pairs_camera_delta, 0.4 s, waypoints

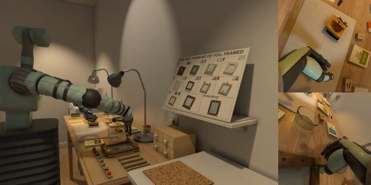R -73 282 1132, 2 100 7, 12 -7 99, 29, tips 13 19 104, 17 60 105, 3 60 105. L -355 212 1411, 88 39 27, 46 -83 -31, 13, tips 10 -16 105, 17 -43 105, 3 -42 105. Base. Camera 445, -1 -100 -9

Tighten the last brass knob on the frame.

R: position x=-1 y=+1 z=+1 rotation rx=+0.2 ry=-33.9 rz=-2.0 grip=+1 thumb thumb_x=+0 thumb_y=+0 thumb_z=+0 index index_x=+0 index_y=+0 index_z=+0 middle middle_x=+0 middle_y=-1 middle_z=+0 | L: position x=+0 y=+0 z=+1 rotation rx=+0.2 ry=+0.0 rz=-0.1 grip=-1 thumb thumb_x=+0 thumb_y=+0 thumb_z=+0 index index_x=+0 index_y=+1 index_z=+0 middle middle_x=+0 middle_y=+1 middle_z=+0 | base forward=+0 left=+0 turn_left=-0.1
